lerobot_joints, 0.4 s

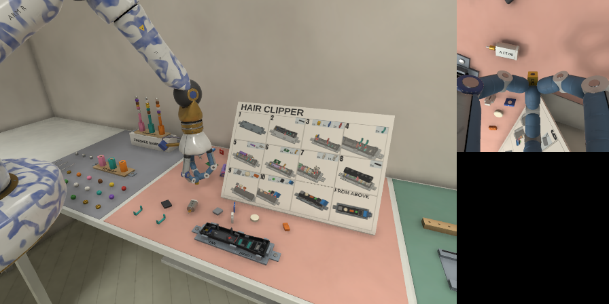R joints 16 48 -15 102 8 32 -28, 464 -238 69, -6 -10 -99, 99 -9 -5, 4, tips 0 -15 133, 12 8 133, -1 1 131. Torso joints 578. Base. Camera -67 -596 467, 81 40 -44, 43 -90 -2
{"j1.pos": 15.9, "j2.pos": 48.4, "j3.pos": -14.6, "j4.pos": 101.7, "j5.pos": 8.5, "j6.pos": 31.6, "j7.pos": -27.9, "grip.pos": 3, "thumb_x.pos": 0.0, "thumb_y.pos": -14.7, "thumb_z.pos": 132.9, "index_x.pos": 11.8, "index_y.pos": 7.7, "index_z.pos": 132.7, "middle_x.pos": -1.3, "middle_y.pos": 0.6, "middle_z.pos": 130.7, "t1.pos": 578.0, "forward.pos": 0.0, "left.pos": 0.0, "turn_left.pos": 0.0}

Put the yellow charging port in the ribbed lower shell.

{"j1.pos": 22.9, "j2.pos": 48.6, "j3.pos": -20.1, "j4.pos": 105.9, "j5.pos": 10.8, "j6.pos": 30.4, "j7.pos": -23.8, "grip.pos": 0, "thumb_x.pos": 0.0, "thumb_y.pos": -11.5, "thumb_z.pos": 130.9, "index_x.pos": 8.8, "index_y.pos": 2.9, "index_z.pos": 129.7, "middle_x.pos": -0.3, "middle_y.pos": -0.1, "middle_z.pos": 129.8, "t1.pos": 578.0, "forward.pos": 0.0, "left.pos": -0.1, "turn_left.pos": 0.0}
